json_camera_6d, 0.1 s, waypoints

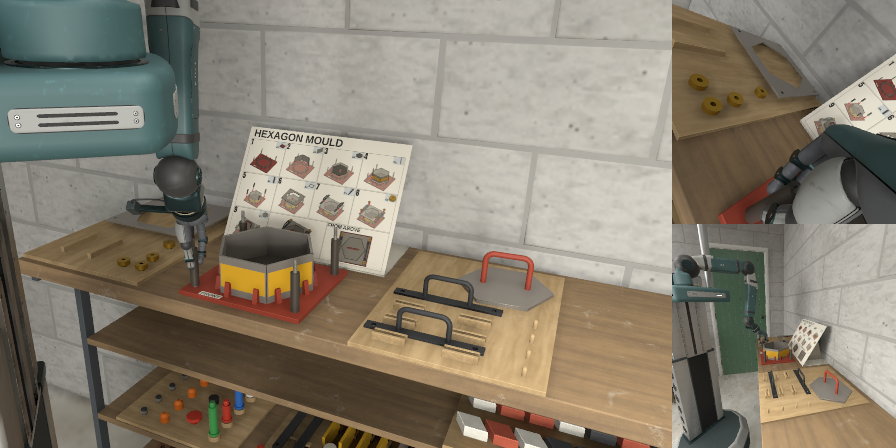R -287 72 1163, -3 94 35, 2 -35 94, 9, tips 15 33 124, 22 57 125, 4 57 125. Base. Camera 553, 3 -94 -35
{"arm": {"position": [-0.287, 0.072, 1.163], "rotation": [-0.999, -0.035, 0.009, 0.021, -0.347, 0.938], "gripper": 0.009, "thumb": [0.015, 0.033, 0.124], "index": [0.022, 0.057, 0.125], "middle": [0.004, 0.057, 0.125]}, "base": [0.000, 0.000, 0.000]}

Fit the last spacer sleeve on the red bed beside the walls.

{"arm": {"position": [-0.287, 0.077, 1.165], "rotation": [-0.999, -0.033, 0.016, 0.026, -0.353, 0.935], "gripper": 0.000, "thumb": [0.015, 0.032, 0.124], "index": [0.022, 0.056, 0.125], "middle": [0.004, 0.056, 0.124]}, "base": [0.000, 0.000, 0.000]}
